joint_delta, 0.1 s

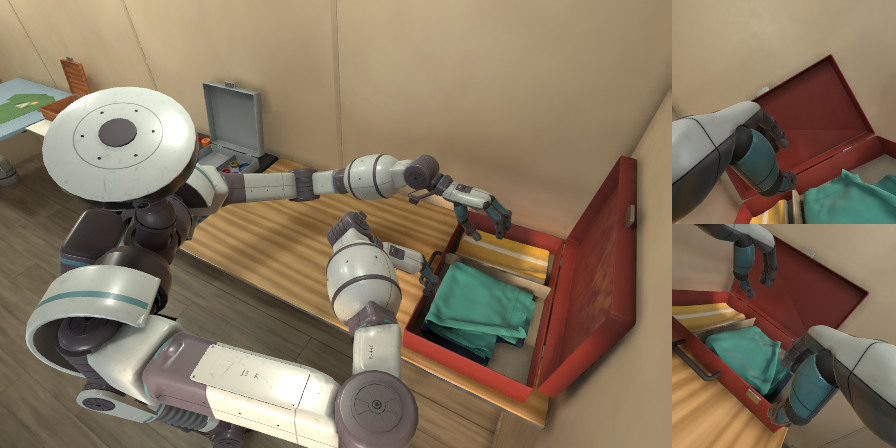R joints 117 26 -96 120 41 -100 112, 685 33 199, 21 0 -98, 92 -33 20, 69, tips 21 13 153, 30 103 155, 6 103 155. L joints 80 38 -39 92 66 -42 -2, 917 125 274, 42 -39 -82, -67 46 -57, 44, tips 21 -26 153, 30 -90 154, 6 -92 154. Torso joints 437. Base. Camera 473 -585 1006, 3 74 -67, 100 -7 -4

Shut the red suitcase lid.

R502508497526489500491502t500499500i500501500m500501500 L493479513501475549501499t500501500i501500500m501500500 B500500500
